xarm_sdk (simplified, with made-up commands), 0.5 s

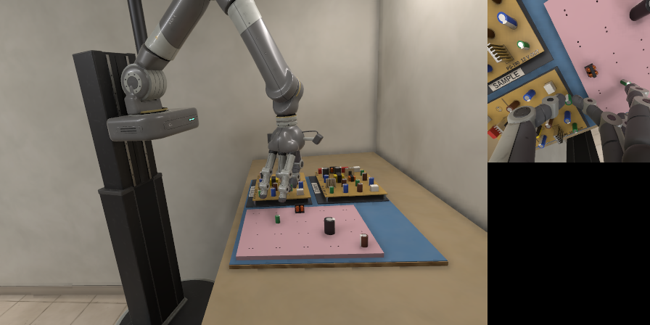R 556 -5 86, 0 0 -100, -21 -98 0, 9, tips 0 -17 175, 30 106 171, 0 15 178, -30 106 171. Base. Camera 780 -785 381, -42 87 -26, 91 40 -10
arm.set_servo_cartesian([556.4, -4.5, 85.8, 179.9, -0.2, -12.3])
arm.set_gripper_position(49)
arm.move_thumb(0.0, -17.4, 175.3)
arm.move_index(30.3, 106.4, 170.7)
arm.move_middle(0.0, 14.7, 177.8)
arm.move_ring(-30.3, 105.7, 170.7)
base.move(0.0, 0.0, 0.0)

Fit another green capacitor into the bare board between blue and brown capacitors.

arm.set_servo_cartesian([527.0, 67.3, 80.3, 180.0, 0.1, -12.3])
arm.set_gripper_position(0)
arm.move_thumb(0.0, -14.6, 174.1)
arm.move_index(30.3, 106.0, 170.9)
arm.move_middle(0.0, 9.3, 175.5)
arm.move_ring(-30.3, 105.7, 170.2)
